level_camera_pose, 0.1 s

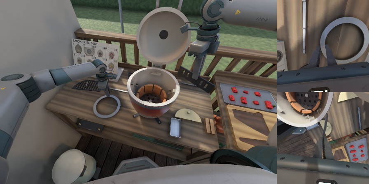R 269 360 376, 14 98 -15, 75 -1 66, 5. L -229 673 505, -1 100 0, 1 0 -100, 20. Base. Head -9 52. Camera 716, 0 79 61, 100 0 0
R567590344514598485575499566005 L443668376499600500501500400020 B500500500 E500500

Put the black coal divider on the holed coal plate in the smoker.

R547584345517598488557500582000 E501500
